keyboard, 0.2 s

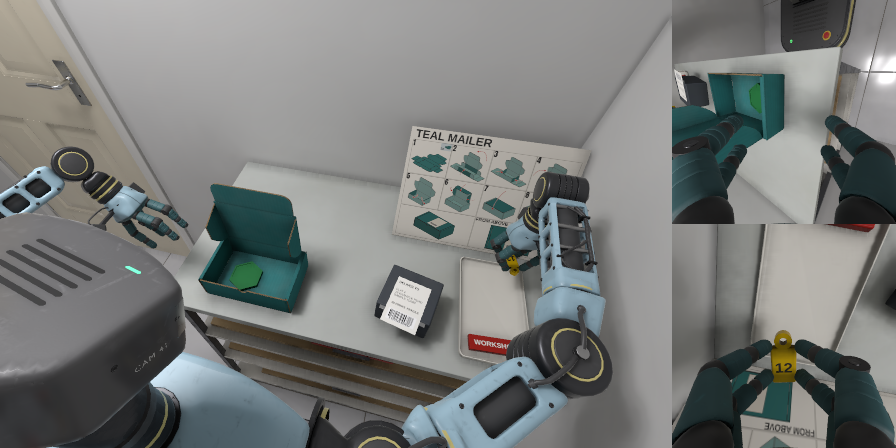R 395 659 424, 0 100 0, -100 0 1, 22, tips 19 -20 130, 19 19 130, -19 19 130, -19 -19 130. L -401 614 475, 56 82 -15, -79 58 21, 85, tips 19 51 131, 19 -51 131, -19 -50 131, -19 50 131. Base. Camera 1548, -1 78 63, 100 1 0

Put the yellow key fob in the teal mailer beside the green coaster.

R> a38 r12 s8 e1 x15
